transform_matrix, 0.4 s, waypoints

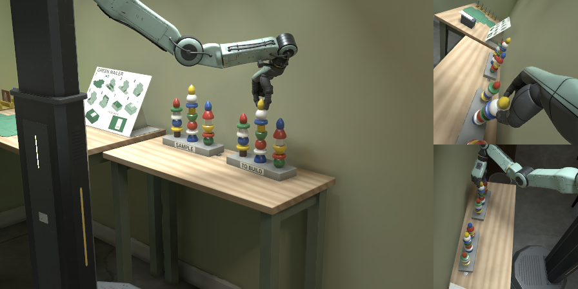R 565 -372 263, 0 0 -100, 43 90 0, 22, tips 19 27 149, 20 84 150, 8 52 89, -13 49 79. Camera -1238 -1545 738, 76 59 -28, 61 -79 0
matrix: -0.901 0.434 0.000 0.565 0.434 0.901 -0.001 -0.372 -0.001 -0.001 -1.000 0.263; gripper: 0.022; thumb: 0.019 0.027 0.149; index: 0.020 0.084 0.150; middle: 0.008 0.052 0.089; ring: -0.013 0.049 0.079

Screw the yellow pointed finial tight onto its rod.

matrix: -0.870 0.494 0.000 0.564 0.494 0.870 -0.001 -0.372 -0.001 0.000 -1.000 0.263; gripper: 0.000; thumb: 0.019 0.033 0.148; index: 0.021 0.077 0.151
